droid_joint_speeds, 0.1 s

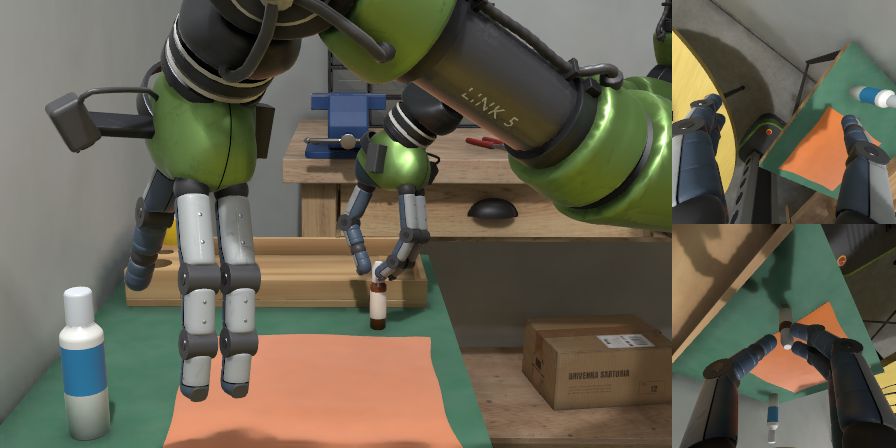R joints -31 -16 120 -28 -72 -114, 405 -61 77, 12 23 -97, -88 47 0, 14, tips 0 -17 145, 12 15 147, -12 15 147. L joints 33 6 115 46 -102 108, 491 381 176, 18 1 -98, 59 -80 10, 126, tips 0 75 145, 12 -74 147, -12 -74 147. Torso joints 675. Base. Camera 330 826 352, 13 -96 -25, -99 -14 0

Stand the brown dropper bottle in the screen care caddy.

[0.00, 0.00, 0.00, 0.00, 0.00, 0.00, 0.96, 0.000, 0.029, 0.000, 0.000, -0.022, 0.000, 0.000, -0.022, 0.000, 0.00, 0.00, 0.00, 0.00, 0.00, 0.00, 0.00, 0.000, 0.000, 0.000, 0.000, 0.000, 0.000, 0.000, 0.000, 0.000, 0.000, 0.000, 0.000, 0.00]
